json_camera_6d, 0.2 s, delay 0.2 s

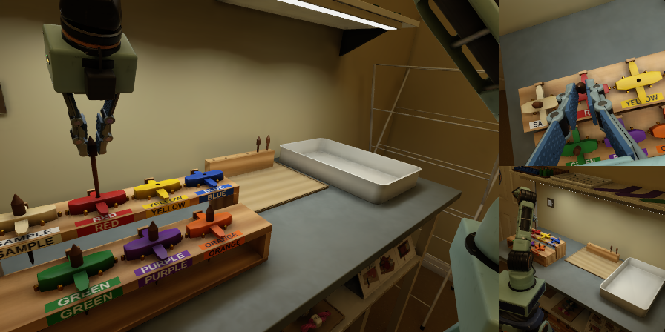R -265 -40 463, -38 64 66, 78 -16 61, 15. Base. Camera 409, 7 -93 -36
{"arm": {"position": [-0.265, -0.040, 0.463], "rotation": [-0.497, -0.749, 0.439, 0.779, -0.162, 0.606], "gripper": 0.015}, "base": [0.000, 0.000, 0.000]}

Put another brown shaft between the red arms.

{"arm": {"position": [-0.270, 0.013, 0.482], "rotation": [-0.498, -0.748, 0.440, 0.779, -0.163, 0.605], "gripper": 0.000}, "base": [0.000, 0.000, 0.000]}
